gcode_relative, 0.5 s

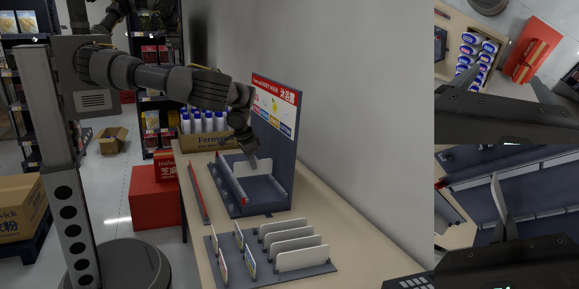R 552 -397 127, 29 -6 -96, 21 98 0, 3. L 494 343 449, 0 0 -100, 0 100 0, 110. Base. Camera 25 -1207 607, 39 84 -38, 90 -43 -1

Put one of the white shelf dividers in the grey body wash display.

T1 G91 G1 X26.5 Y117.7 Z-0.9 A0.0 B0.0 C0.0 S0.0
